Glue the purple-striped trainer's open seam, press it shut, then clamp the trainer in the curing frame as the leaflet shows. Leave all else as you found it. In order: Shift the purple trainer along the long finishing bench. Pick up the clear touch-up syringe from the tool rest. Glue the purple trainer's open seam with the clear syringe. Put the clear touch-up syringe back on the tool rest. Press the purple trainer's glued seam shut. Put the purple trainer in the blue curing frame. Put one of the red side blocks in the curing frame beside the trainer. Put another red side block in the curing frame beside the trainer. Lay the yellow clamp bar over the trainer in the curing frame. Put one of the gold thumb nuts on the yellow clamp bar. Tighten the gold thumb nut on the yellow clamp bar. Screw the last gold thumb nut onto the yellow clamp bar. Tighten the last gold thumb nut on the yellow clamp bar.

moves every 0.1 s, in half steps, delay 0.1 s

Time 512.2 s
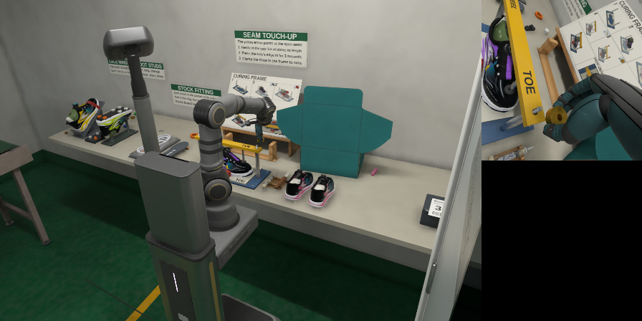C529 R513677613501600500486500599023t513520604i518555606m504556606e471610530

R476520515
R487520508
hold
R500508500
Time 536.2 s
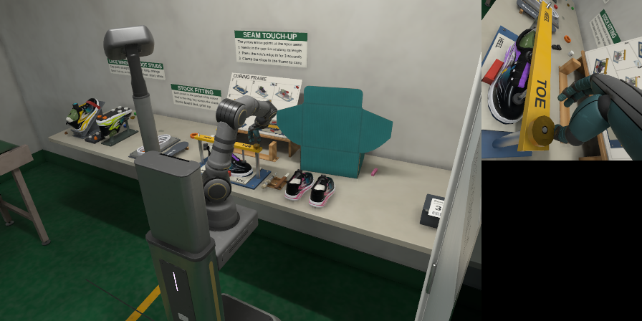C529 R508685621501600500454500589040t499521602i517574606m503574605e488613533

R461502498t509477500
R468500520t511489500
R494500546t510503501
R520500557t509510502
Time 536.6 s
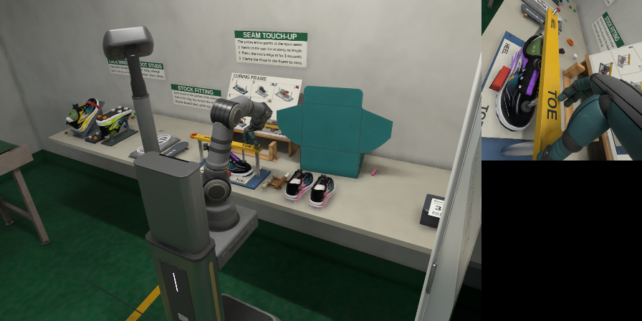C529 R502686621501600500453500588071t507491602i517574606m503574605e484612533

R547500526t504515502
R559502486t496517502
R546502456t489515501
R521504449t484509501
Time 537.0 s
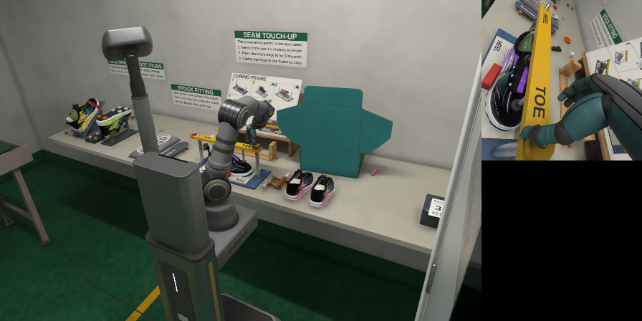C529 R506685623500600500454501589057t534504603i517574606m503574605e490614535

R508502455t483505501
R504500464500490500500t487504500
R508498474500456500500t485503499
R507498486500414500500t493498500
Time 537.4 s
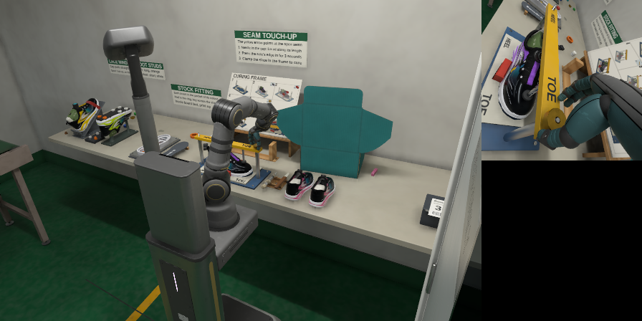C529 R508686617501600500453500588051t516510604i517574606m503574605e485612532

R503498495500382500500t499495501
R506500499500368500500t504495501
R503502499500366500500
R503502499498364499500t502498500
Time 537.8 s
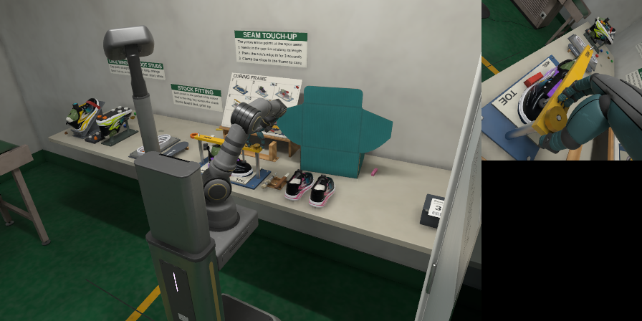C529 R509685615501600501409500542055t511506605i517574606m503574605e500618535

R503502499498366499500t501499500
R503500499498372499500
R500500500497408501500
hold
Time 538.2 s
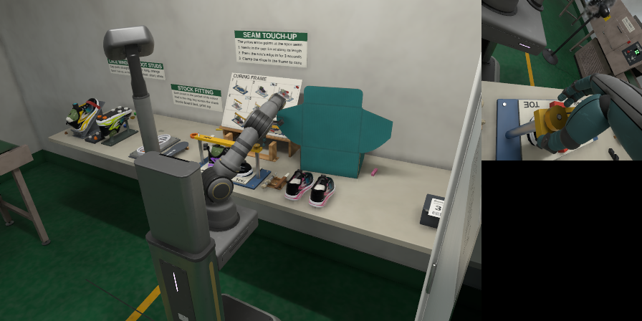C529 R509685615500600502405501469056t513505605i517574606m503574605e511631549

hold
hold
hold
R501500498500542500500
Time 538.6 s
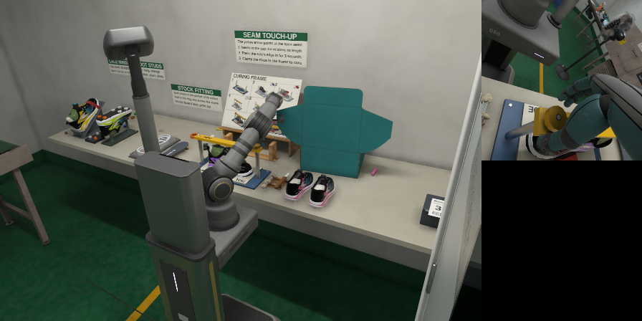C529 R509685615500600501410500456056t513505605i517574606m503574605e511634554

R501500498500586500500
R501498498500622500500
R501498498502634501500
R502498501502636501500
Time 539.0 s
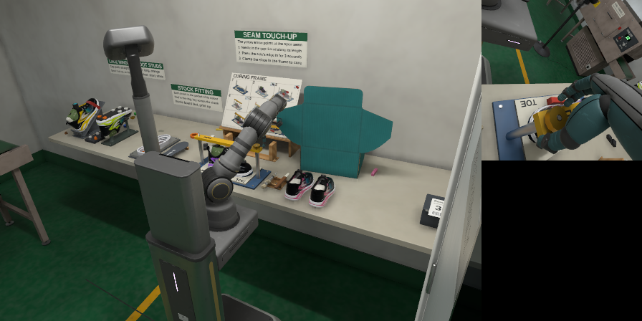C529 R509685615501600500400501500056t513505605i517574606m503574605e510629547

R502500501500636500500
R503500499500636500500
R502500501500630500500
R496500509500594500500
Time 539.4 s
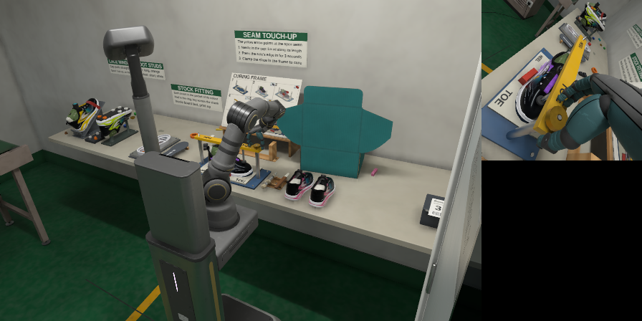C529 R509685615501600500422501562056t513505605i517574606m503574605e497617534

R488500521
R476500525
R466500523
R462500521
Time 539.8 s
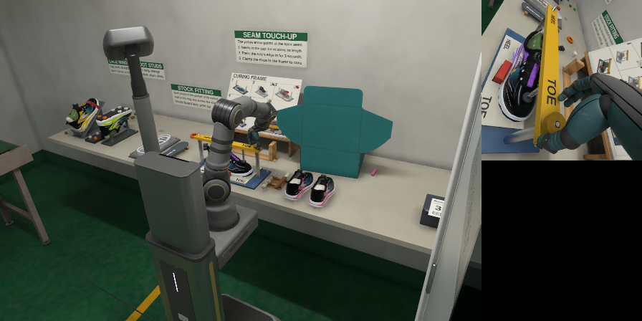C529 R506685618501600499453501588056t513505605i517574606m503574605e485612532

R466500526
R482500534
R496500538t499504500
R515500536t498506500
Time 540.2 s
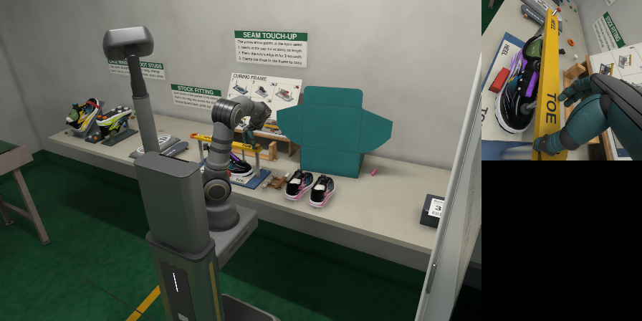C529 R501685621501600499453501588060t515501604i517574606m503574605e485612533

R529500529t495506500
R541500515t491506500
R546502499t490503500
R541502482t488497500
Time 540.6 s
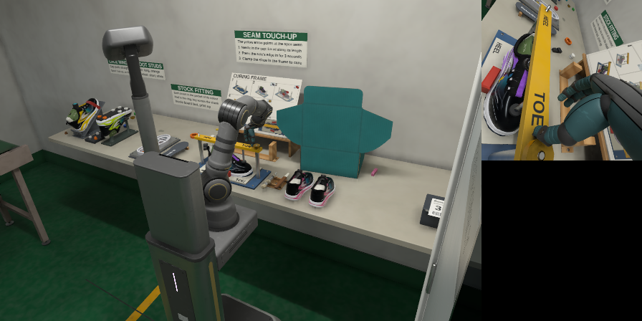C529 R504685626501600499454501589048t522513604i517574606m503574605e490614536

R534504467t485491500
R519504460t483483500
R504506457t484475500
R488506463t488466500
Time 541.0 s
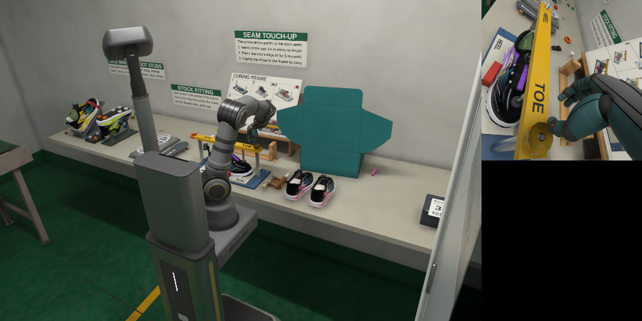C529 R507685624501600500454501589032t514529602i517574606m503574605e490614534

R477508473500500500500t493460500
R473506490t500454500
R474508502t505453499
R484508513t513453498
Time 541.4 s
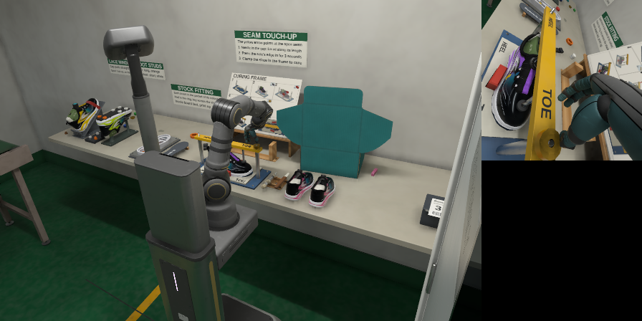C529 R503685622502600500453501588039t490522599i517574606m503574605e485612533

R500506519t520457497e535512509
R530504520t526465498
R557502509t530473498
R549502473t531481498
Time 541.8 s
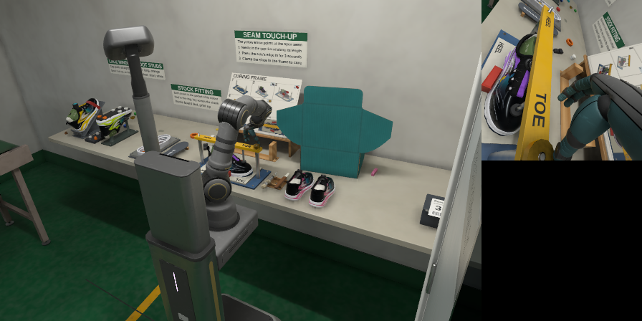C529 R502685626502600500452501588060t490501601i517574606m503574605e490614534

R523504436t532488496
R506500430t517505500
R504500443500494500500t499516504
R509498468500458500500t490518505
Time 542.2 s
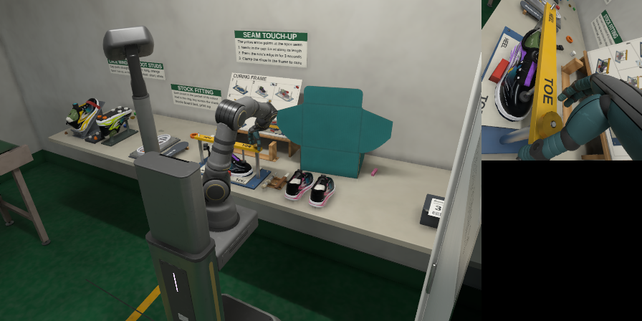C529 R508686618501600500453501588075t526487600i517574606m503574605e488613532

R507498486499416502500t489515503
R505498496500382500500t494509501
R506502499499368502500t496505500
R504502501500366500500
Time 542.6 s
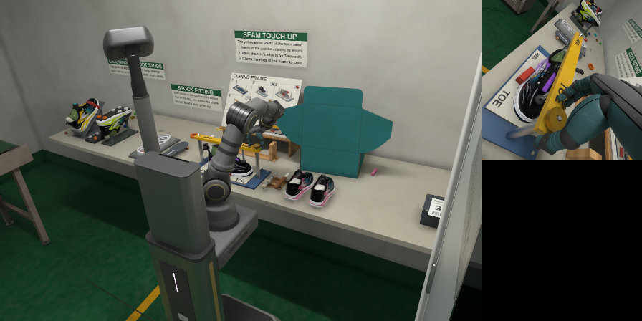C529 R509685615501600501419500559058t515504604i517574606m503574605e497616532

R503502499500366500500
R503502499498366499500
R501502498498372499500
R500500500498408499500
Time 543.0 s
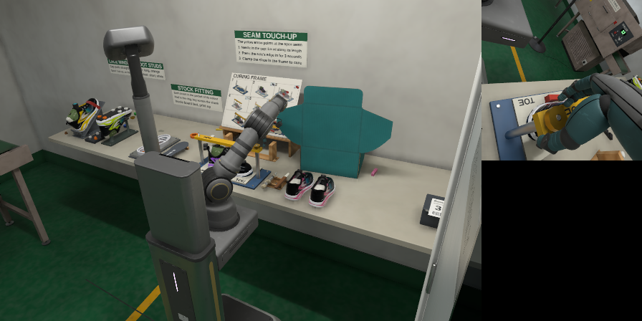C529 R509685615500600502401501486056t513505604i517574606m503574605e511629545

hold
hold
R501498498500496500500
hold
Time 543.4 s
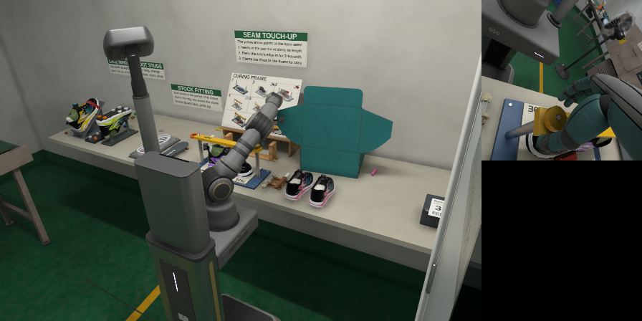C529 R509685615500600501410501457056t513505604i517574606m503574605e512634553

hold
R500500500
Rt500505500i500496500m500495500
hold
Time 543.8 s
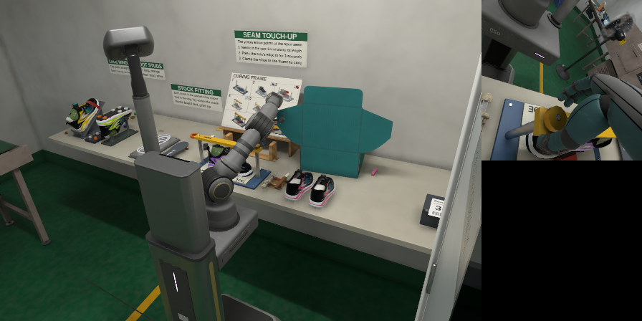C529 R509685615500600501410501456056t513505604i517574606m503574605e512635553

Rt500505500i500496500m500495500
Rt500505500i500496500m500495500
Rt500505500i500496500m500495500
Ri500496500m500495500
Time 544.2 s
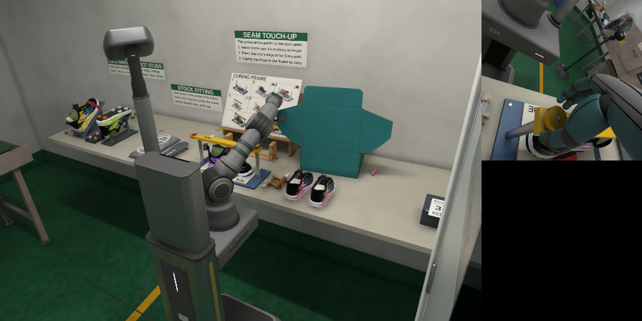C529 R509685615500600501410501456044t513511604i517569606m503568606e512635553

Rt500504500i500495500m500495500
Rt500504500i500495500m500494500
Ri500494500m500494500
Rt500504500i500494500m500494500
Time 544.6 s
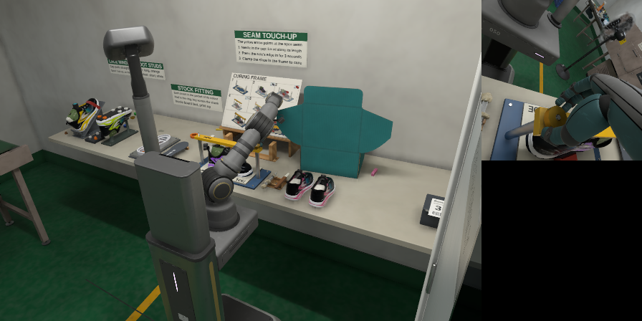C529 R509685615500600501410501456035t513515604i517564606m503562606e512634553

Rt500504500i500494500m500494500
Rt500499500i500494500m500494500
Ri500494500m500494500
Rt500506499i500496499m500497499
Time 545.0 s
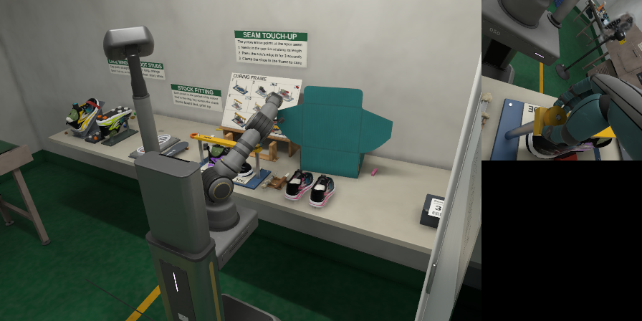C529 R509685615500600501410501456027t513516605i517557606m503555606e512635553

Rt501522495i500488496m500494497
Rt503534488i499481492m501490495
R502500501500516500500t504536485i499479491m501488494
R500498500500544500500t504536485i499478491m501486494
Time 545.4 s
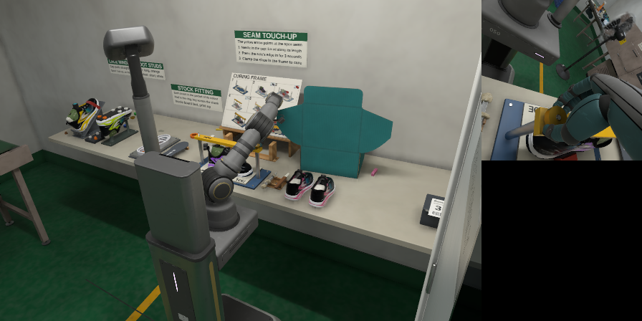C529 R509686615500600501410501456023t513519604i518555605m503555606e512634553

R500498500500570500500t503532487i500480492m500487495
R499498502500586500500t505535485i499478491m500485494
R501498503500580500500
R501500503500564500500t511535485m501484493
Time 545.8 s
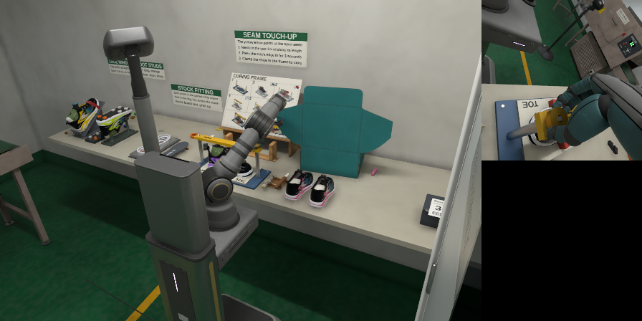C529 R509685614501600501400501491022t506520604i517554605m503556606e511630547

R502500501500548500500
R503500499500538500500t514536485m501487494
R504498501500534500500
R504498501500532500500t517536484
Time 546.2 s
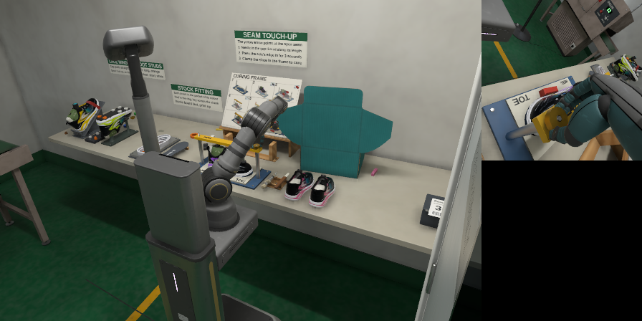C529 R508686615501600501401501516021t504520604i514554605m504554606e509626541

R502500501500492500500
R503500499t520536484
hold
hold
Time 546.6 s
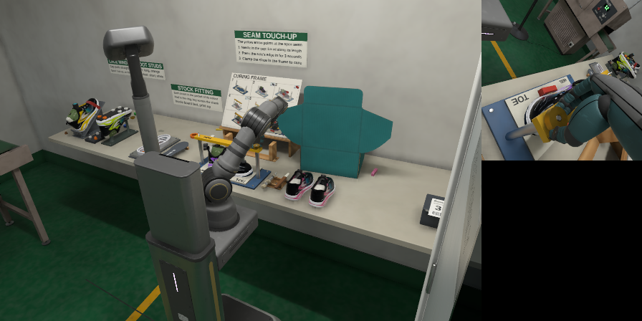C529 R509686615500600500401500517021t504520604i515554605m503554605e508625541

hold
R501498498t512522494i501487496m501493497
R501496498t501502500i500499500m500499500
Rt500499500i500501500m500501500
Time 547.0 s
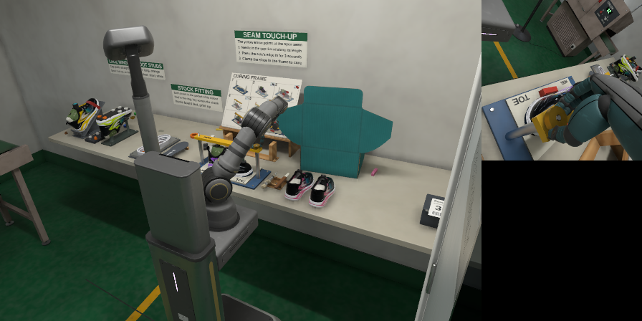C529 R509686615501600501401500515021t505520604i515554605m503554605e509626541

R501494498t500499500i499502500m500501500
R501492498t501498500i499502500m500502500
R501490498t501498500i499502500m500502500
R501482498t504494500i501507500m500508499
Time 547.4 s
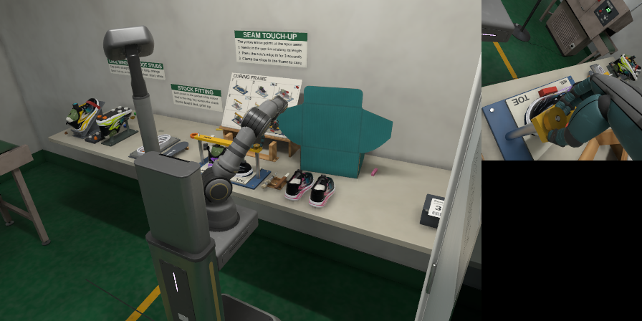C529 R509685615501600500401501516027t504517604i514558606m503557606e509625541

R500474500t506491500i501514499m500513499
R500464500t506491500i503512499m500513499
R502460501t505495500i502507500
R502458501i502502500m501503500
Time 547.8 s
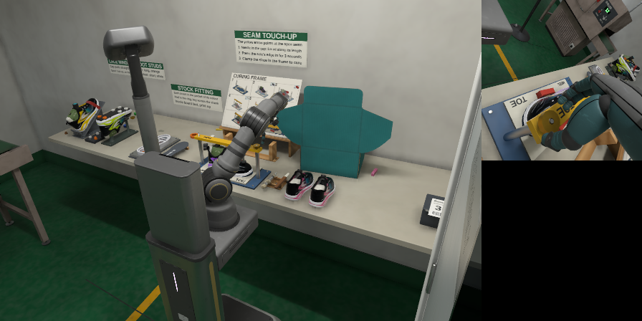C529 R509680615501600500401501516048t510509604i516570605m503569605e508625541

R502460501
R500472500i501500500
hold
hold
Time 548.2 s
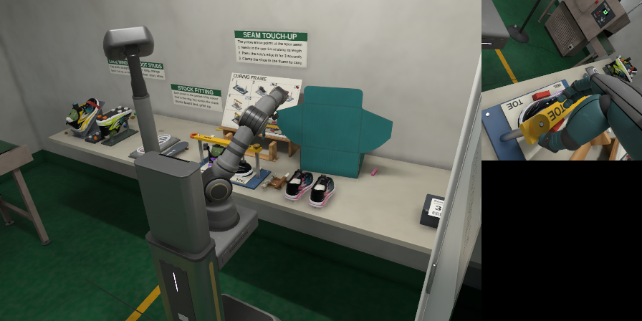C529 R509675615501600500401501516050t512508604i517570605m504571605e506624541

hold
R503486499503514507500
R503472499504528512500
R504460498506542516500
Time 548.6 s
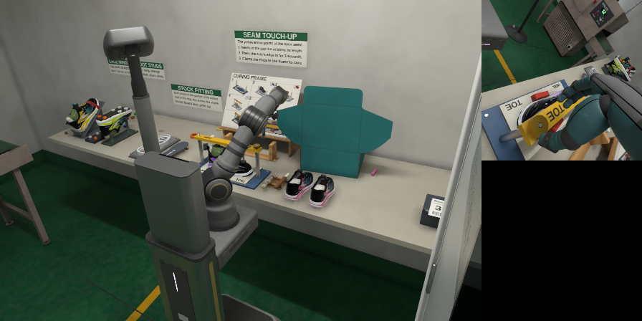C529 R509674615499600501402499519050t512508604i518571605m504571605e506624541

R504458498507546519500
R507462500508546517500
R511466502510546518500
R516472505511546517500
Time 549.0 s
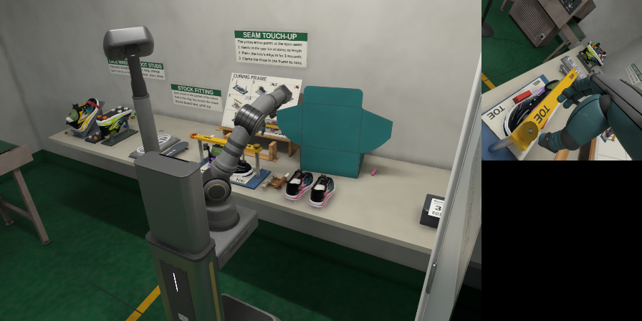C529 R509668615491599505409490540050t512508604i518571605m504571605e503620535

R522478507511546517500
R529486510511544517500
R534492513513544516500
R536498514514544514500
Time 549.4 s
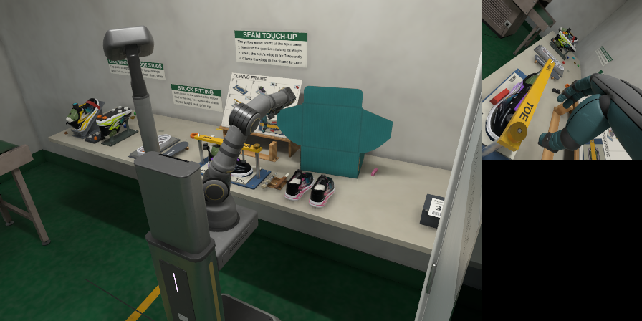C529 R512663616484597516426478563050t512508604i518571605m504571605e499617530

R538500515514546514500
R538500515513546513500
R538500515513544513500
R527500510509532508500
